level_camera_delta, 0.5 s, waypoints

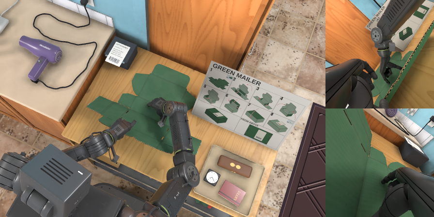R -11 1440 524, -8 100 -6, -69 -1 73, 61, tips 12 -12 103, 12 87 104, 5 36 62, -8 34 55, -18 33 50. L -122 1303 395, 12 96 26, -69 27 -68, 27, tips 11 -13 90, 13 -68 91, 5 -37 62, -8 -34 56, -18 -33 50. Base. Camera 2230, 2 94 35, 100 -2 0

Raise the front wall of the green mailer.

R501509498499500500485t502511503i501489503m500500500r500500500l501500500 L488549472501500500501t500502500i500500500m500500499r500499500l500500500 B499501500
